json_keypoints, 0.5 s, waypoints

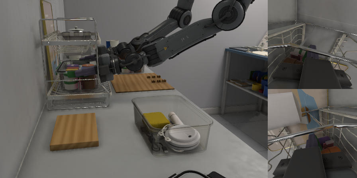R 619 -256 119, 98 1 -18, -18 0 -98, 0. L 637 18 120, 98 -12 -18, 18 -1 98, 0. Base. Camera 631 916 324, -21 -93 -29, -98 22 0
{"right": {"points": [501.1, -256.5, 140.6, 621.0, -255.6, 128.8, 617.3, -255.5, 109.1]}, "left": {"points": [519.4, 31.8, 141.4, 638.3, 17.6, 129.5, 634.7, 17.9, 109.8]}, "base": [0.0, 0.0, 0.000]}

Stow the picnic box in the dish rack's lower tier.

{"right": {"points": [503.2, -243.8, 129.9, 622.6, -236.7, 116.6, 618.7, -236.6, 96.8]}, "left": {"points": [518.9, 20.4, 132.2, 637.0, 0.5, 119.1, 633.1, 0.7, 99.5]}, "base": [0.1, 0.4, 0.000]}
